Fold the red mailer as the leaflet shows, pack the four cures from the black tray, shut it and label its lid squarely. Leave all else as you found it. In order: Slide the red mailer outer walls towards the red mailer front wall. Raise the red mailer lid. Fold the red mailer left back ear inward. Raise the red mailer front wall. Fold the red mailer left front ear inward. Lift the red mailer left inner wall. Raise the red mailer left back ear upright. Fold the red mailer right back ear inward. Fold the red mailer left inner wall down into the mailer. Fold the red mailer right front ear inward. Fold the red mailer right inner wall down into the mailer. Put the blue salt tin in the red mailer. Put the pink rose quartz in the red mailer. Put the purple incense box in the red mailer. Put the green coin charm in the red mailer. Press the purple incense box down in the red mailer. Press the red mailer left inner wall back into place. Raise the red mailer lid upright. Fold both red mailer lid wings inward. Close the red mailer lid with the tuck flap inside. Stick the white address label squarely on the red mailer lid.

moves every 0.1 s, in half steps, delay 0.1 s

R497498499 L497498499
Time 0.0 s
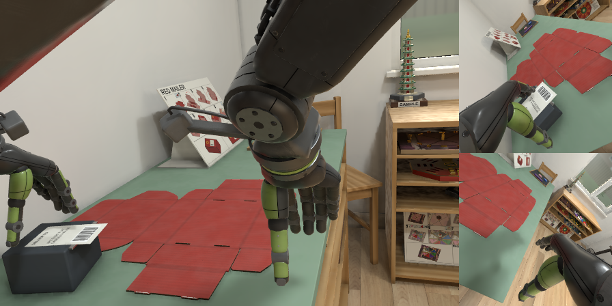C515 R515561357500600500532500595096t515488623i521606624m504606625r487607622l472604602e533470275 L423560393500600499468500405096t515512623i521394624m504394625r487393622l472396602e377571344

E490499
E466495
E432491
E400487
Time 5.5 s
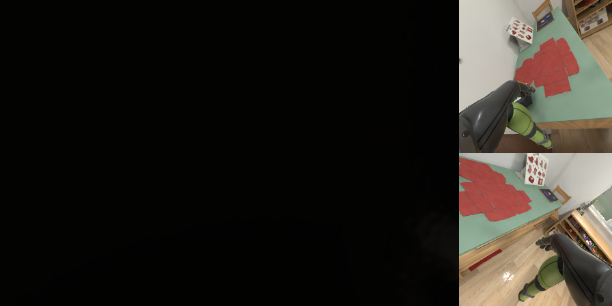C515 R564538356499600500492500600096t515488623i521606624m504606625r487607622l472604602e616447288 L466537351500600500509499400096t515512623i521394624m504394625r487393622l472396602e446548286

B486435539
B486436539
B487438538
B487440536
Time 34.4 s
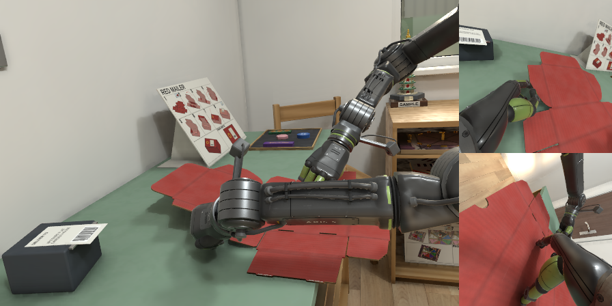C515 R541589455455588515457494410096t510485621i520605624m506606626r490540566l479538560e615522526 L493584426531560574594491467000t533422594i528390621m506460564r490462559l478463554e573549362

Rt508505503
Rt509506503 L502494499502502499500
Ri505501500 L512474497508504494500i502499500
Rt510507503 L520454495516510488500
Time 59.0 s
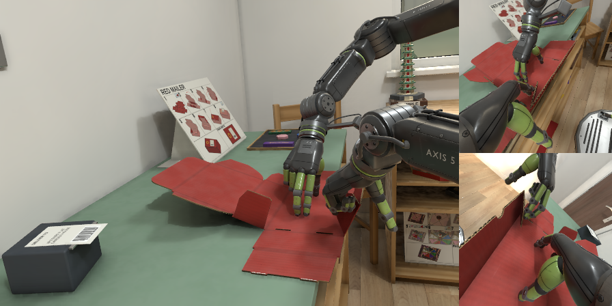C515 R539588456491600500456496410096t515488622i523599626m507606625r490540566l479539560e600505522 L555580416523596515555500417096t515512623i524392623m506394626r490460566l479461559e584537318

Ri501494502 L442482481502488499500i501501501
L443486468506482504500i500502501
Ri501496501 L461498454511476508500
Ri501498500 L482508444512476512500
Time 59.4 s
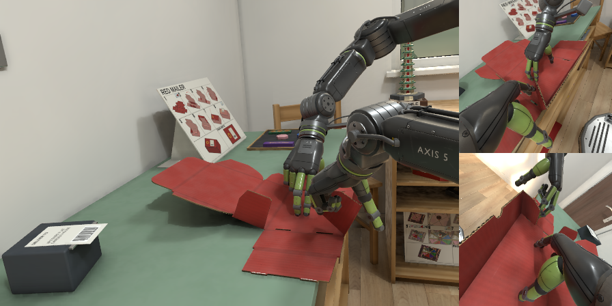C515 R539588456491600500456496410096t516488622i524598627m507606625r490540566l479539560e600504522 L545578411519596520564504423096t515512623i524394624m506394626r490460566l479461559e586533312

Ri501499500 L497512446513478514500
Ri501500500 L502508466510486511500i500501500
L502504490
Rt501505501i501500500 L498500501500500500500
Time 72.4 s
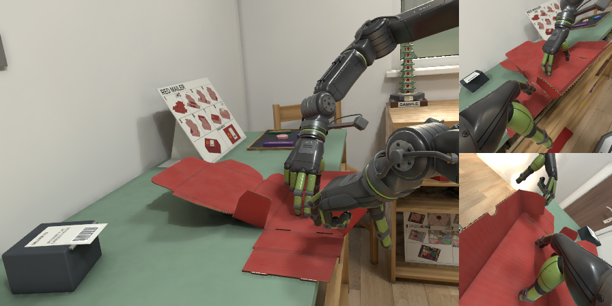C515 R539588456491600501457496410096t516488622i524606624m506606625r490540566l479539560e601504522 L545579401508595530572515433096t515512623i524394624m506394626r490460566l479461559e594527304

hold
hold
hold
hold
hold
Rm500503500
hold
hold
hold
hold
hold
Rm500503501
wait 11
Rm500503500
hold
hold
hold
hold
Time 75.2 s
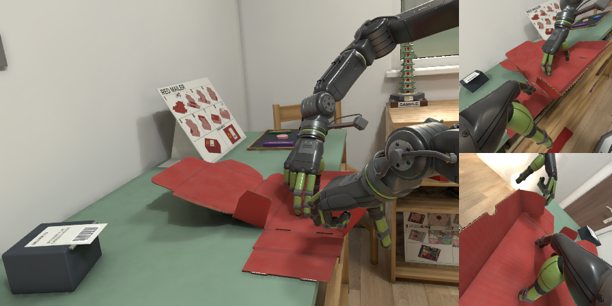C515 R539588456490600501457496410096t516488622i524606624m506606625r490540566l479539560e600504522 L545579401508595530572515433096t515512623i524394624m506394626r490460566l479461559e594527304

hold
hold
hold
hold
Rm499503500
hold
hold
hold
hold
hold
hold
hold
hold
hold
hold
hold
hold
hold
Rm500503501
hold
hold
hold
Rm500504500
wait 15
L504482467502498510500t500495501i500508501m500506499
L509466436508496521500t500488501i500516501m500512499
L516472431508496523500t500488501m500512500
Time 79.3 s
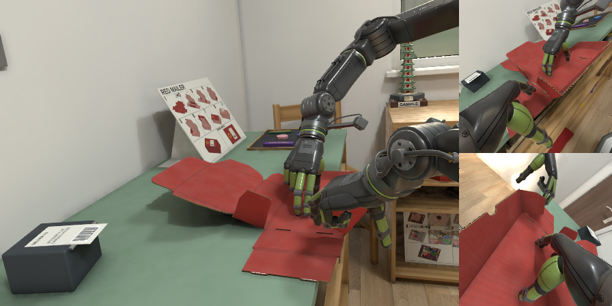C515 R539588456491600501457496410096t516488622i524606624m507606625r490540566l479539560e600504522 L545577397503595531572519434095t515509624i523400625m506398625r490460566l479461559e598519298

Rm499504499 L520490440507498519500t500495500i500505500m500506500
L519504442506498517500t500495500i500501500m500505500
L520524440507498519500t500495500i500503500m500503500
Rm500503500 L520546435507496523500t500497500i500501500
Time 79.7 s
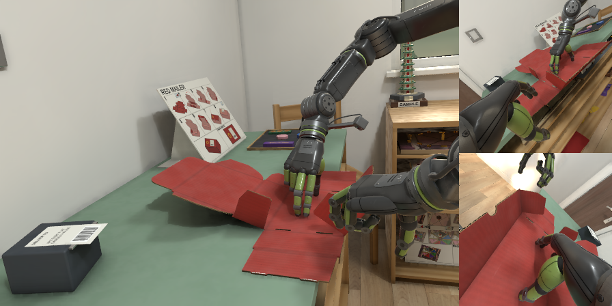C515 R539588456491600501457497410096t515488622i524606624m506607624r490540566l479539560e600504522 L550576382486592537569536437073t515497624i523410625m506409625r490460566l479461559e611510291

L510566442507496523500
Rm500502501 L495578456507496523500
L477582480507496523500
L466582498507496523500
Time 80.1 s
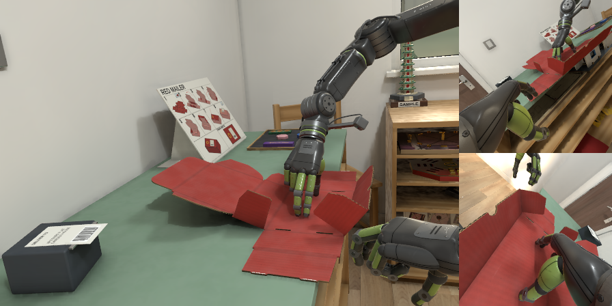C515 R539588456491600501457497410096t515488622i524606624m506607625r490540566l479539560e600504522 L549589372471587541564549441071t515496624i524410625m506409625r490460566l479461559e624522296

L461560516504498514500
L462534527
L463518529498500501500
L465516528
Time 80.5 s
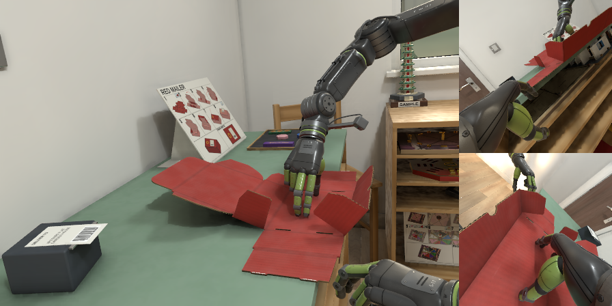C515 R539588456491600501457497410096t515488622i524606624m506607625r490540566l479539560e600504522 L541600375463583543560556443071t515496624i524410625m506410625r490460566l479461559e620533303

Rm501502501 L474510519
hold
Rm503501501 Lm500497500
Rm504501501 Lm500496500
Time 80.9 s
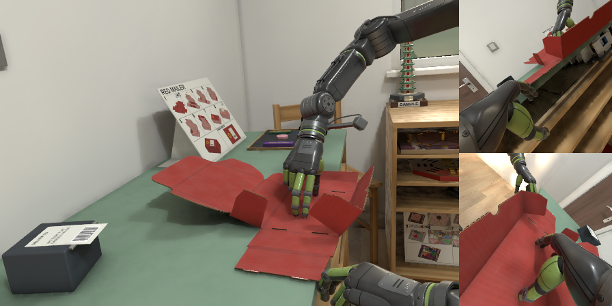C515 R539588456490600501456496410096t516488622i524606624m504607626r490540566l479539560e600504522 L537602378462582542560556443070t515496624i524410625m506412625r490460566l479461559e617535304

hold
Rm505500500 Lm500495500
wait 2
Rm504498501 Lm500496500
Lm500496500
Lm500496500
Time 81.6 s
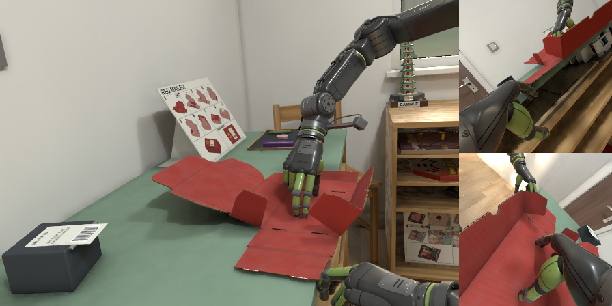C515 R538588456490600501456497410096t516488622i524606624m506608625r490540566l479539560e600504522 L537602378462582542560557443071t515496624i524410625m506410625r490460566l479461559e617535304

Rm503497501 Lm500496500
Lm500496500
Rm503496501
L495482504
L489460505
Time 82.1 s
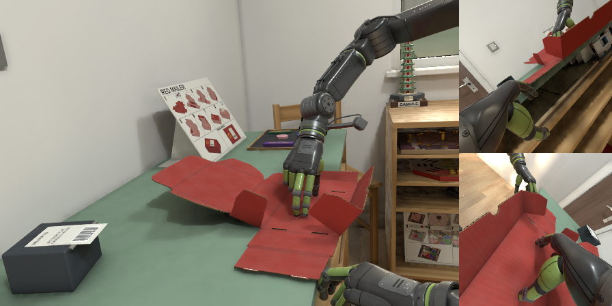C515 R538588456490600501456497410096t516488622i524606624m507608625r490540566l479539560e600504522 L537601378462582542560556443072t515496624i524410625m507409626r490460566l479461559e617535304

Rm503495501 L485444505502508499500
L482438504503520501500
Rm502495501 L477440507504530500500m498494500
L475446512506534499500
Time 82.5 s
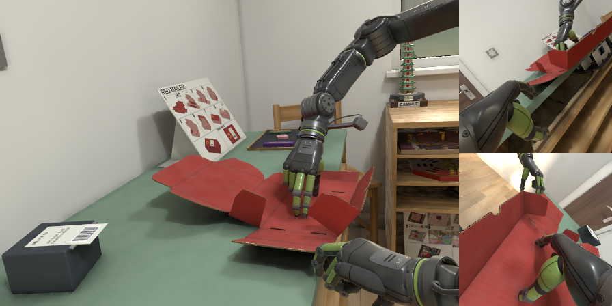C515 R538588456490600501456497410096t516488622i524606624m507608625r490540566l479539560e600504522 L535590379468581549551558437072t515496624i524410625m507409626r490460566l479461559e607524298

Rm502494502 L474450515507534501500
L480454518505536502500
L483458524505536502500m500499500
L482458528505536502500m500501500
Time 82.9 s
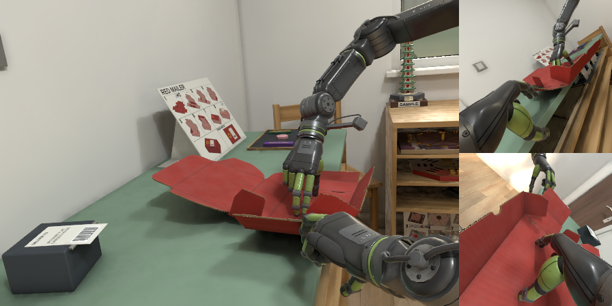C515 R538588455490600501456496410096t516487622i524606624m507607625r490540566l479539560e600504522 L530580384480578559532562429073t515496624i524411625m505406625r490460566l479461559e592515298

L482460533505536502500m501503500
L482464537505536502500i500498500m501503500
L484468541505536502500m501502500
Rm501494501 L486470544505536502500
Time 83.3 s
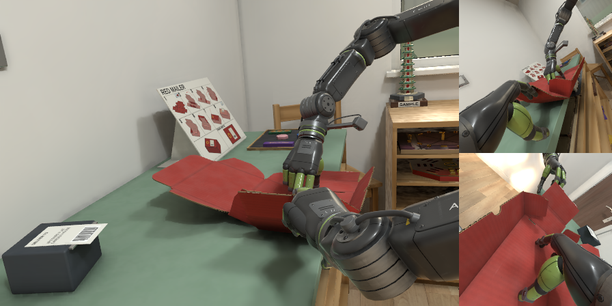C515 R538588455490600501456496410096t516487622i524606624m507607625r490540566l479539560e600504522 L527572391495575566511566425072t515496624i523410625m506409625r490460566l479461559e582517304

L488474550505536502500m500501500
Rm501493502 L487476553505534502500i501498500
L488480554505534502500
L491484555505534502500
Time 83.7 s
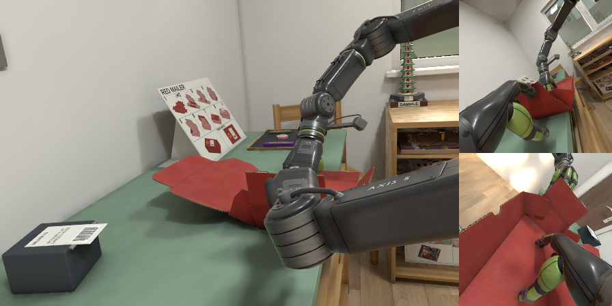C515 R538588455490600501456496410096t516487622i524606624m507607625r490540566l479539560e600504522 L525567402512573568491569428071t515496624i524410626m506410625r490460566l479461559e571522315

L497488563505532502500i500498500
L505492571504526503500
L502492532494514505500
L492492473482502509500
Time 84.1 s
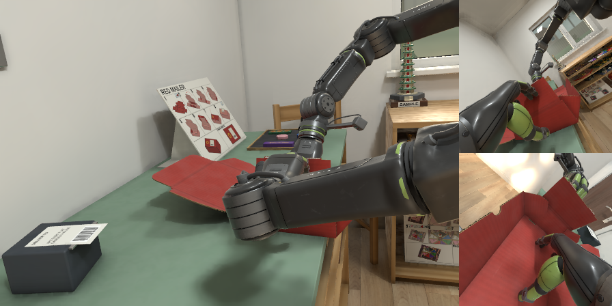C515 R538588455491600500456496410096t516487622i524606624m507607625r490540566l479539560e600504522 L525566413523572565476569432072t515496624i524409626m506410625r490460566l479461559e563525327

L487492435474496510500i499499500
Rm501492501 L492492426473494508500
L492488426475496508500
L491486425475498508500i500501500
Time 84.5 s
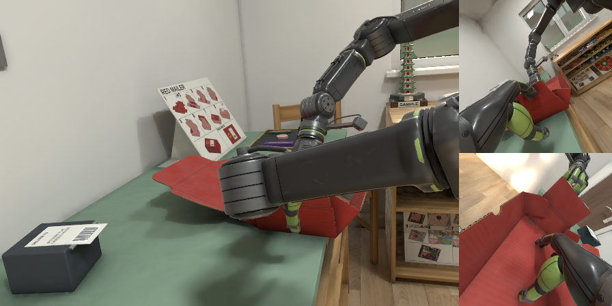C515 R538588455490600501456496410096t516487622i524606624m506607625r490540566l479539560e600504522 L523564397516585551474553419072t515496624i523408626m506410625r490460566l479461559e565515317

Rm501493502 L488488424475500508500
L488496424477502507500
L492500446483502506500
Rm501492502 L496500478
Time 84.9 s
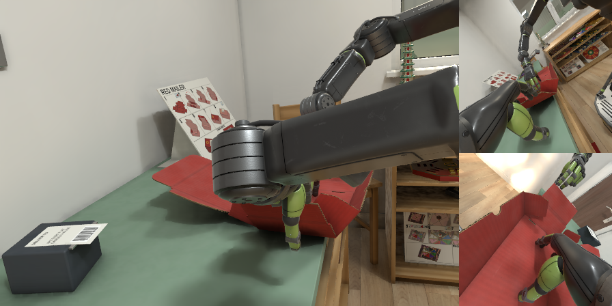C515 R538588455490600501457496410096t516487622i524606624m506607625r490540566l479539560e600504522 L520564382511592537472538412072t515496624i524409626m506410625r490460566l479461559e567509311

hold
hold
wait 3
L502496504
hold
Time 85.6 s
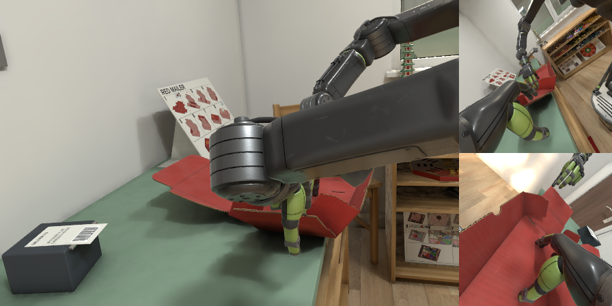C515 R538588455490600500457496410096t516487622i524606624m506607625r490540566l479539560e600504522 L520564381511593536472538412072t515496624i524409626m506410625r490460566l479461559e567509311

hold
hold
hold
hold
hold
hold
hold
hold
hold
hold
hold
hold
Rm501491502
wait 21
Rt502506501 L503492505t500499500m500501500
L505462520494500505500t500488500i500511500m500512500
L505430539487500510500
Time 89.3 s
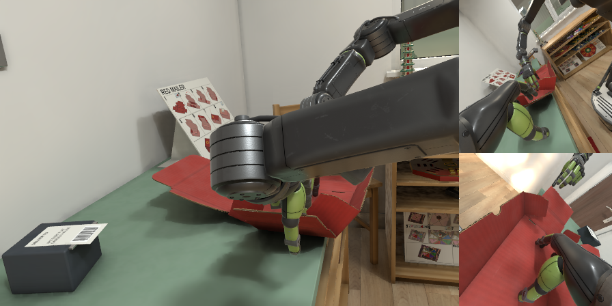C515 R538588455490600500457496410096t516487622i524606624m506607625r490540566l479539560e600504522 L520562382511593535471537412070t515496624i524410626m506411626r490460566l479461559e567507311

L498432565484502512500t500489500i500510500m500512500
L487454584484502512500t500490500i500511500m500512500
Rm501490502 L474478594485502511500t500491500i500512500m500506500
L467492598486502513500t500493500i500506500m500506500
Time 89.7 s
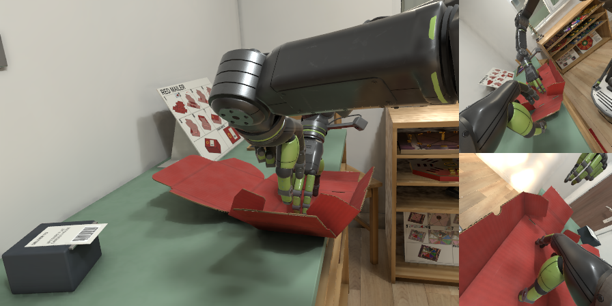C515 R538588455490600500457496410096t516487622i524606624m506607625r490540566l479539560e600504522 L518550399502597523467523408035t515479625i524428626m506429626r490460566l479461559e560504317

L465500599485500514500t500497500i500504500
L466500596485500514500t500499499i500503499m500503499
Rm501490502 L468500595485502514500t500493498i500505498m500504498r500500499l500499499
L468506595486502513500t500499500i501500500m500500499r500500501l501500500
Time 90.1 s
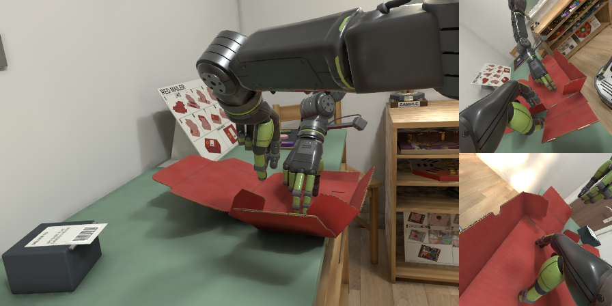C515 R538588455490600500457496410096t516487622i524606624m506607625r490540566l479539560e600504522 L510551419493599512465509407026t515474624i524434625m506433625r490460566l478461559e549504335

L468526586488502512500i500498501m500499501r500500501l500500501
L472550571492500511500m500498501
L477574544494500507500
L485588520
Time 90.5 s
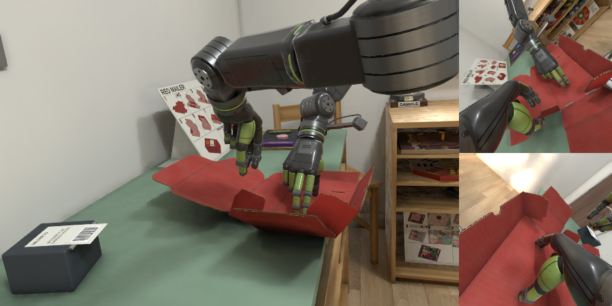C515 R538588455490600500457496410096t516487622i524606624m506607625r490540566l479539560e600504522 L504558433488599506464501407028t515475624i524432626m506432625r490460566l478461560e545507353

Rm501489502 L492574506
L495548503
L496532502
L498530501
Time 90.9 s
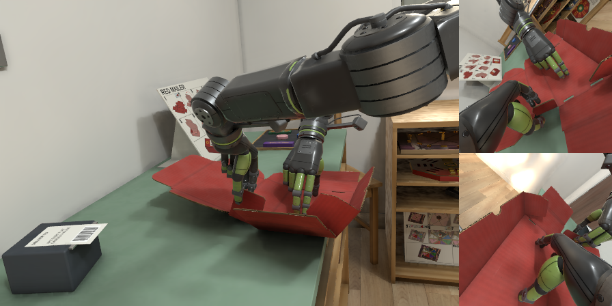C515 R538588455490600500457496410096t516487622i524606624m506607625r490540566l479539560e600504522 L501572435487599505464500407028t515475624i524432626m506432625r490460566l478461560e546512358

L498520501
hold
hold
L502498499
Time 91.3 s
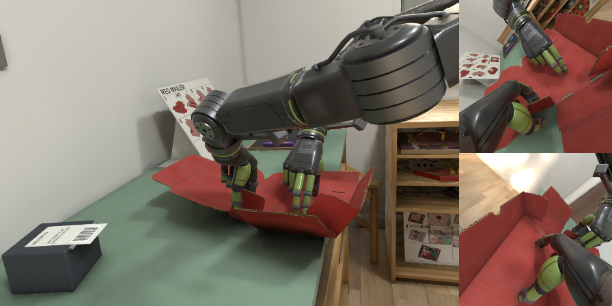C515 R538588455490600500457496410096t516487622i524606624m506607625r490540566l479539560e600504522 L501576435487599505465500406028t515475624i524432626m506432625r490460566l478461560e546514359

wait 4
Rm502488502
hold
hold
hold
Lt500495500i500506500m500505500
hold
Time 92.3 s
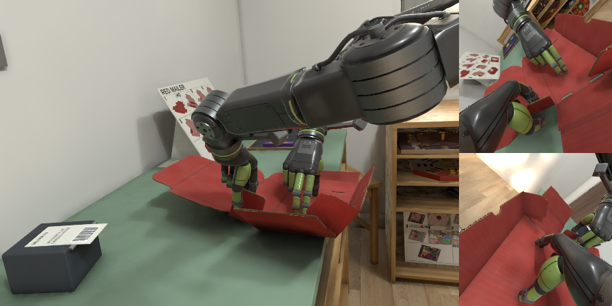C515 R538588455490600500456496410096t516487622i524606624m507607625r490540566l479539560e600504522 L501576435487599505465500406026t515474624i524433626m506433625r490460566l478461560e546514359

Lt500495500i500506500m500505500
Lt500496500i500506500m500505500
Lt500496500i500506500m500505500
Rm501488501 Lt499496500i500506500m500505500
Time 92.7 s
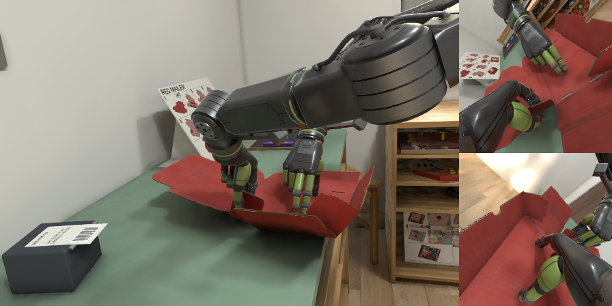C515 R538588455490600500456496410096t516487622i524606624m507607625r490540566l479539560e600504522 L501576435487599505465500406012t516468624i524441626m506440625r490460566l478461560e546514359

Rt501506501 Lt499496500i500507500m500505500
Lt500496500i500507500m500505500
Rm501489502 Lt500495500m500505500
Lt501500500m500506500
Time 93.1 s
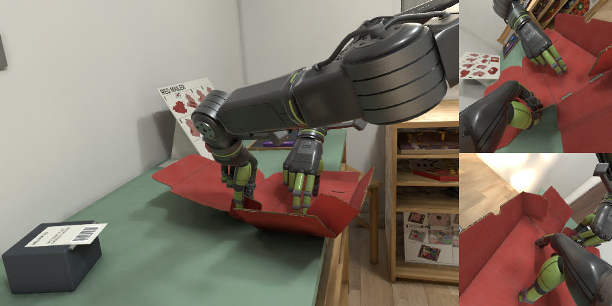C515 R538588455491600501457496410096t516487622i524606624m507606625r490540566l479539560e600504522 L501575435487599505465500406003t515464625i524447626m506445626r490460566l478461560e546514359

Lt501490496i498507497m500505497r500500499l501500499
Lt502479491i497512495m499509494r500500497l501500497
Lt504469485i495516492m498513491
Rm500489502 Lt504472487r500500497l501500497
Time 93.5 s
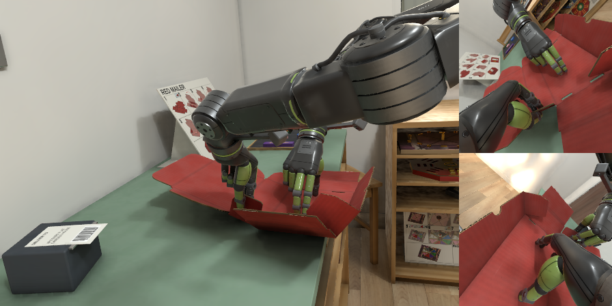C515 R538588455491600501457496410096t516487622i524606624m507606625r490540566l479539560e600504522 L501575435487599505464500407000t515462624i526449626m505446625r490460564l479461558e546514359

Lr500500497l501500497
Lt504471486i492513494m503514492r500500497
Lr500500497l500500498
Li493514493r500500497l500500498
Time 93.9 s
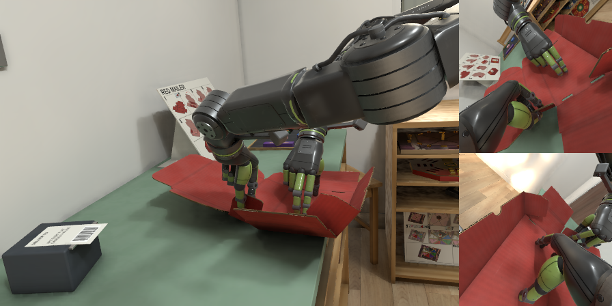C515 R539588455491600501457496410096t515487622i524606624m506606625r490540566l479539560e600504522 L501575435487599506464501407000t514461623i524449626m501446625r490460560l479461554e546514359

Rt502505502m501489503
Lt504473487i494516492m504516491r500499498l500499498
L504498494499500503500
L523494487502500510500
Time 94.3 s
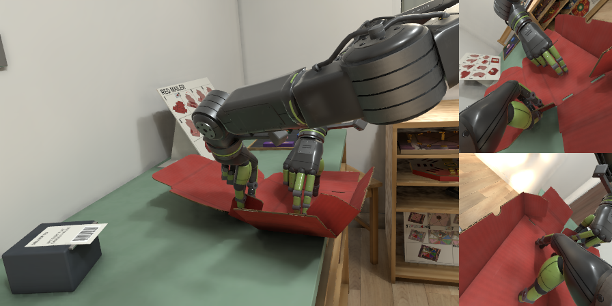C515 R538588455490600500457495410096t516486622i524606624m506605626r490540566l479539560e600505522 L501575435486599506464501407000t516462624i527450625m507447624r491459558l479460552e546514358

Rm501491501 L540494481505500515500t502472487i491517492m498511494r499499499l500499499
Rm501492501 L551498478506500517500m498510495
L553508477503500516500
Rt502506501m501493502 L552516480503500516500t505472487i494516492r500499499l500499499
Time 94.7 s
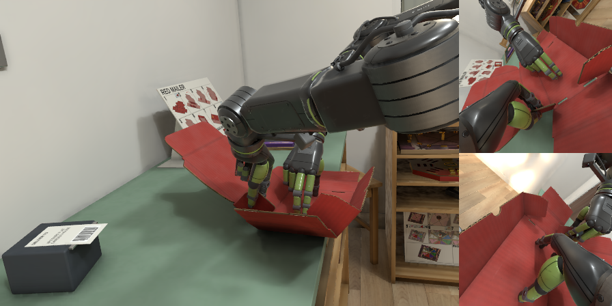C515 R538588455490600500457496410096t515487622i524606624m507605625r490540566l479539560e600504522 L509574432473596511464500407000t513461623i524451625m508448624r490458557l478459551e549514343

L550524483505500515500
L545534483506500513500t507472486m497509496r500499499
L539540484504500514500
Rm500492501 L528544489507500519500e518514474
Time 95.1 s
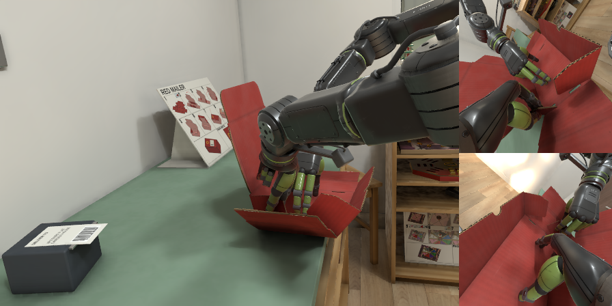C515 R539588455490600500457496410096t515488622i524606624m506606626r490540566l479539560e600505522 L517578429461591515465501406000t511461623i524452625m506448623r490457556l478458550e554516334

L517540494507500519500t510472487m499510496
Rm501493501 L511534495502502510500t508472487i495512494m500511494
L505528497
Rt504505501
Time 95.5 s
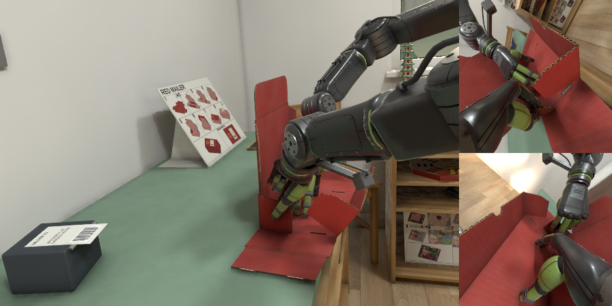C515 R539588455490600500457496410096t515487622i524606624m506606625r490540566l479539560e600505522 L518580429451585520464501407000t510462623i526453624m507449623r490457556l478458550e556517331

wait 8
Rm502493501
hold
hold
Rm502493502
hold
hold
hold
hold
Rm502494502
hold
hold
hold
hold
hold
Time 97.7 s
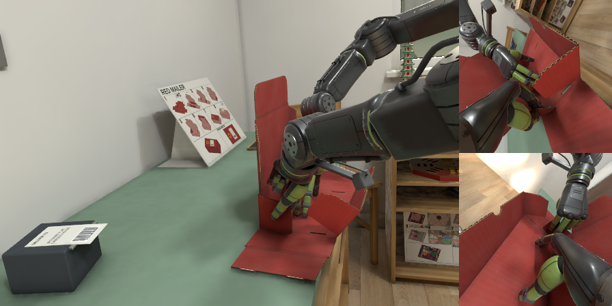C515 R539588455490600501457496410096t515488622i524606624m506606625r490540566l479539560e600505522 L518580429452585519465501407000t510462623i526454624m508450622r490457556l478458550e556517331

hold
Rm501494501
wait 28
L505508497
L506494499
L509494509
L514496515
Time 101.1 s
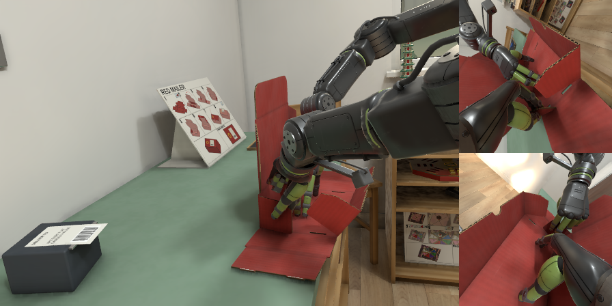C515 R538588455491600500457496410096t516487622i524606624m507606625r490540566l479539560e600504522 L518579429453586518465500407000t511462623i526453624m508449623r490457556l478458550e556516331

L515504513
L512512507
L508516503t506471487m497508496
Rm500495501 L508520503
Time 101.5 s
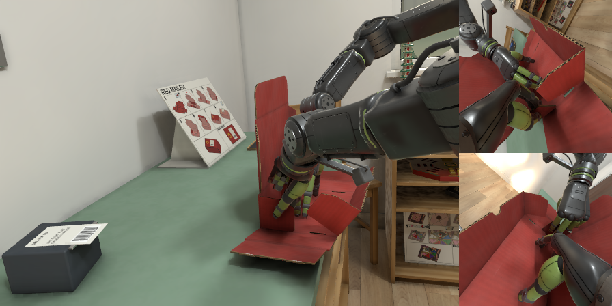C515 R539588455490600501457496410096t516487622i524606624m507606625r490540566l479539560e600505522 L519579430452586519465501406000t512463623i526452625m508450622r490457556l478458550e556517332

Rm500495501 L508522503
Rm500495502
hold
hold
hold
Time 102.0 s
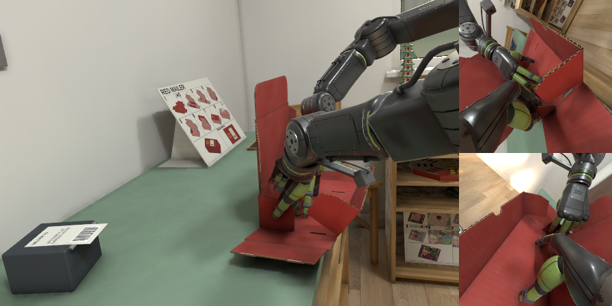C515 R539588455490600500457496410096t515487622i524606624m506606625r490540566l479539560e600505522 L520580430452586519465501406000t510463623i526453624m504451623r490457556l478458550e556518332

hold
hold
hold
Rm501496501
hold
hold
hold
hold
Rm502496501
hold
Rm502496501
Rm502496502
hold
hold
hold
hold
hold
hold
hold
Rm501496501
hold
hold
hold
hold
hold
hold
hold
hold
hold
hold
hold
hold
hold
Rm501497501
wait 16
Rm501497502
hold
hold
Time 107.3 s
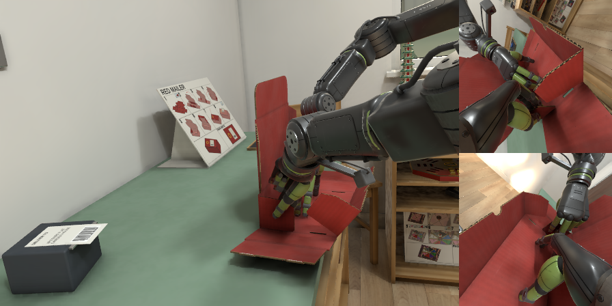C515 R539588455490600501457496410096t515488622i524606624m506606626r490540566l479539560e600505522 L520580430452586519465501406000t510463623i526453624m504451623r490457556l478458550e556518332

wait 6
Rm500497500
hold
hold
Rm501497501
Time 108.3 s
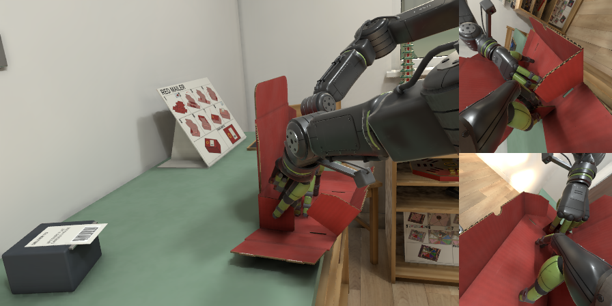C515 R539588455490600501457496410096t515488622i524606624m506607625r490540566l479539560e600504522 L520580430452586519465501406000t510463623i526453624m504451623r490457556l478458550e556518332

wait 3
Rm501496502
hold
Rm502496502
Rt503505502i500498501m501495502
R512512503t501522503i500484501m501487500
R512484503t500521503m500488500
R517462512496506495500i500489500m500488500e513468523
